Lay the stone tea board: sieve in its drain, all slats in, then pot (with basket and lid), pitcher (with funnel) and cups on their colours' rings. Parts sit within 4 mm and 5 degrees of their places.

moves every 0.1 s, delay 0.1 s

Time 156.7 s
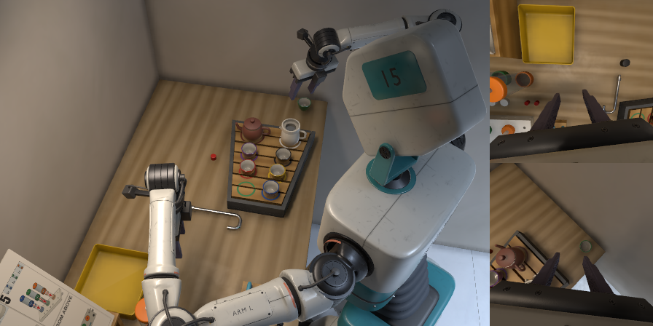C551 R544755528485594530590500543058e628684511 L459755392500600500502500600056e468705319

R511531537505501502500
R508536528504501502500e508526506
R505532517503500501500e504522505
R503524508502500501500e501510502
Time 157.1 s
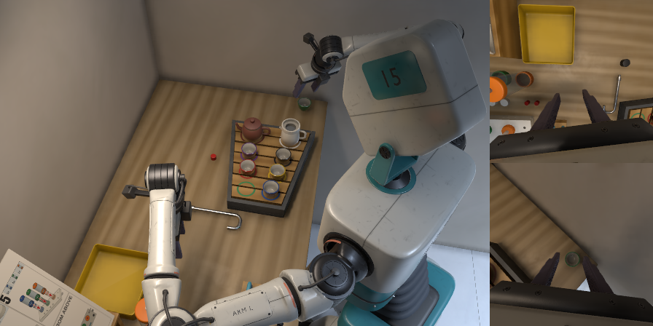C551 R549769543483592535591500542058e634694513 L459755392500600500502500600056e468705319

R501513502e500502500
R500505500e499501500
Re499503501
hold
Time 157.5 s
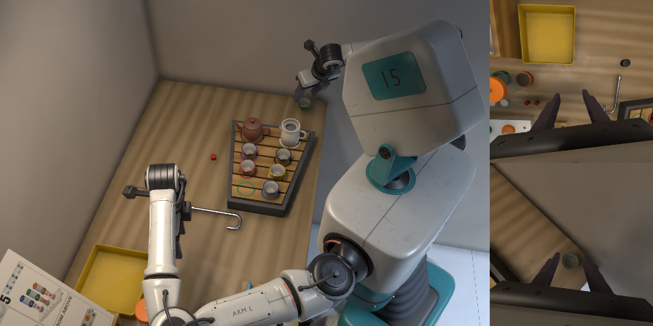C551 R549774544483591537591500542058e635697514 L459755392500600500502500600056e468705319

hold
hold
hold
R500506499
R499513499
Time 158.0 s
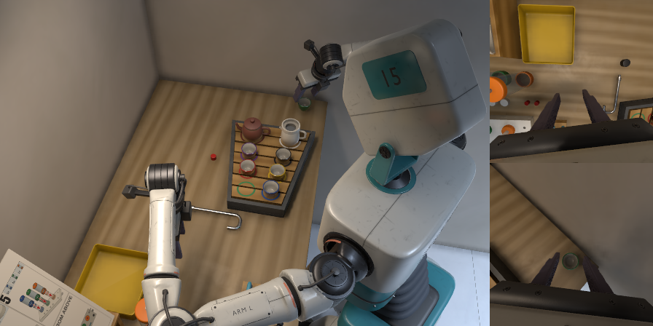C551 R550774544483591537591500542058e635697514 L459755392500600500502500600056e468705319

R500516499
R500516500e498510502
R500513500e498511502
R500509500e498506501
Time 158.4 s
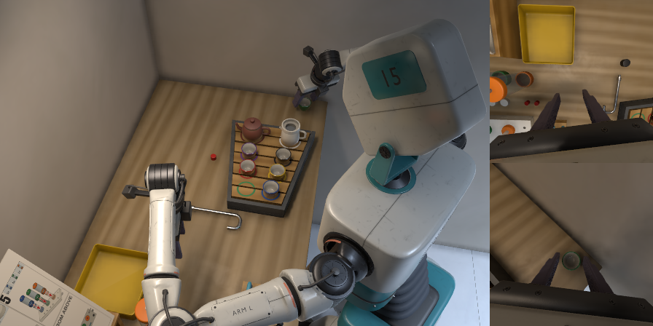C551 R549781544483591537591500542058e634701515 L459755392500600500502500600056e468705319

R500505500
hold
hold
R500500500500500500482
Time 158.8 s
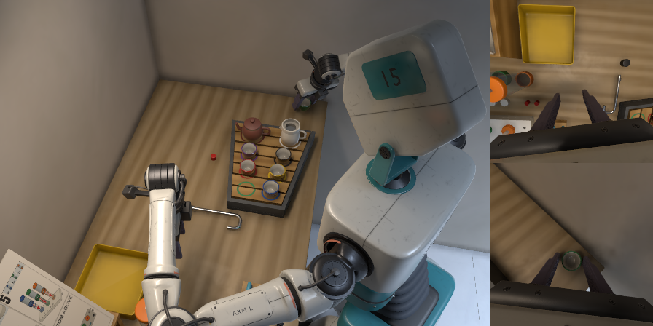C551 R549783544483591537591500542058e634702515 L459755392500600500502500600056e468705319

hold
hold
hold
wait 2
R500492500
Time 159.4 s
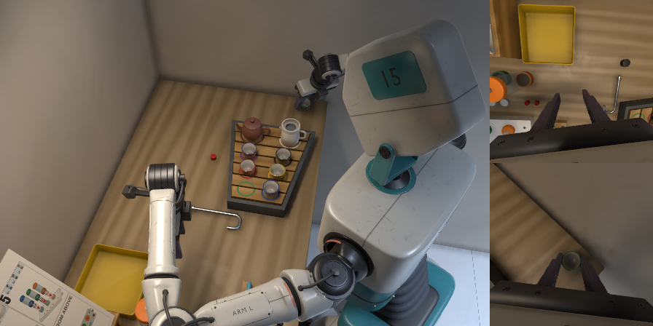C551 R549783544483591537591500542045e634702515 L459755392500600500502500600056e468705319

R500482499
R499469498500499500500
R498459495
R495453490500498500500
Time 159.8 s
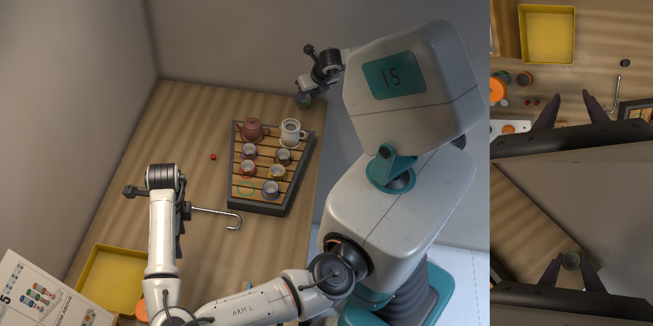C551 R549775543482591537590500543045e635700514 L459755392500600500502500600056e468705319

R492452485500497499500e496482497
R488455478500498499500e490478497
R484460470500498500500e485479497
R481470463500497500500e481481497
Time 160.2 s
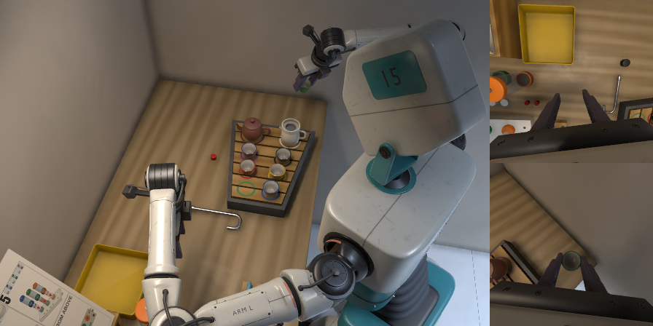C551 R546754537481591536589500546045e634692513 L459755392500600500502500600056e468705319

R478479458500497500500e476480496
R476488455500497500500e472480495
R475495453499496500500
R475501453499496500500
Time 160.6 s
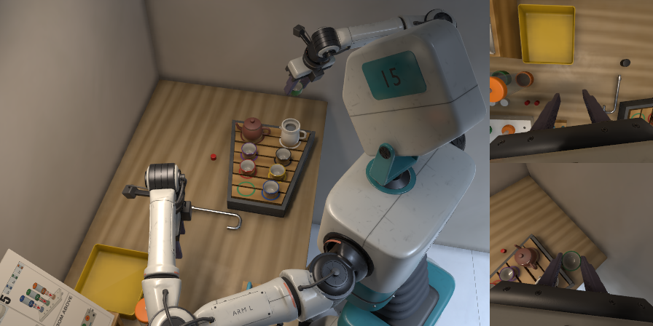C551 R536744519480591536587500550045e623683511 L459755392500600500502500600056e468705319

R476506453499497500500
R476509453500496500500
R476511453500496500500e461491488
R476512454499497501500e460492485
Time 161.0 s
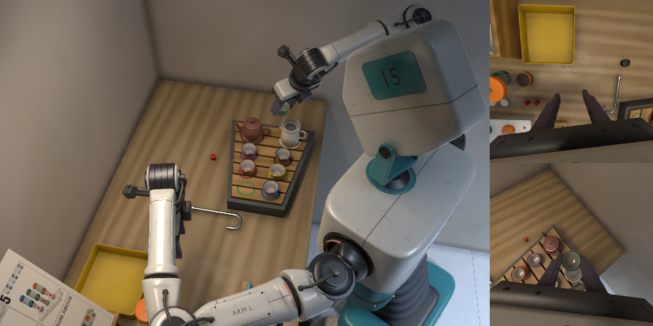C551 R525746498478591535584499554045e607678508 L459755392500600500502500600056e468705319

R476513454499497501500e460495483
R476514454499496500500e459498481
R476515454500497500500
R476516455500497501500
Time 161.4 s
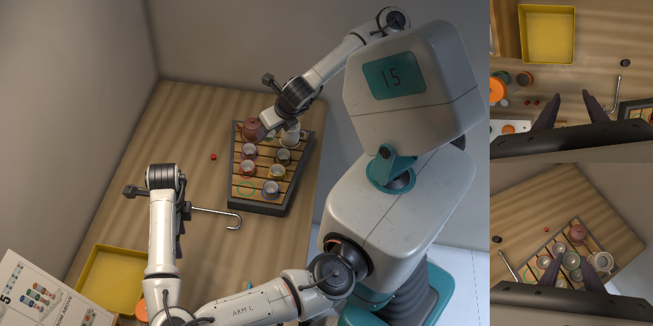C551 R514752477477591533581499559045e588676500 L459755392500600500502500600056e468705319

R477517456500497501500
R478519458499497500500
R480522461
R486521473
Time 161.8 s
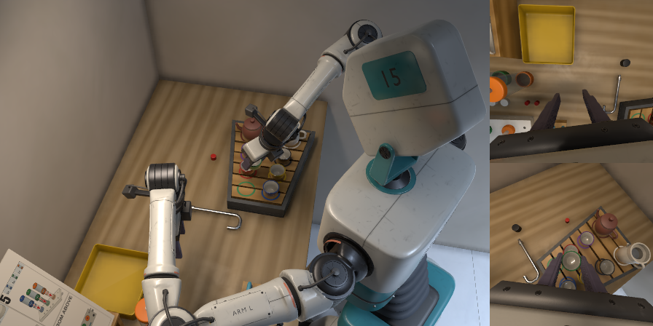C551 R504760457476591532579499562045e570678489 L459755392500600500502500600056e468705319

R492517485500499501500
R496510493
hold
R500501500
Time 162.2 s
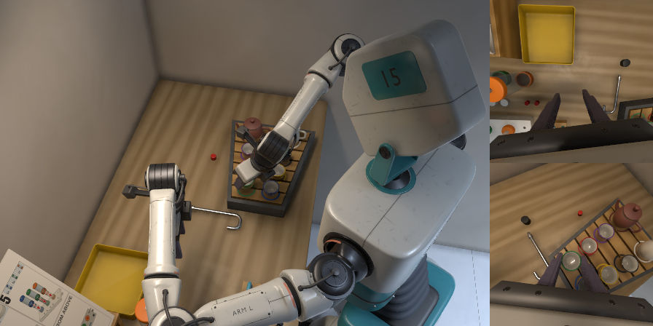C551 R499767449475591532578500563045e562682483 L459755392500600500502500600056e468705319

hold
hold
hold
R500503500
R501507500
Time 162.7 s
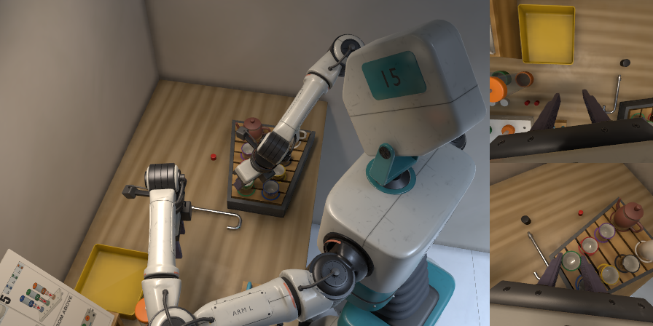C551 R499768449475591532578500563045e562683483 L459755392500600500502500600056e468705319

R501508500
R500507500
R500504500
R500502500500500500511
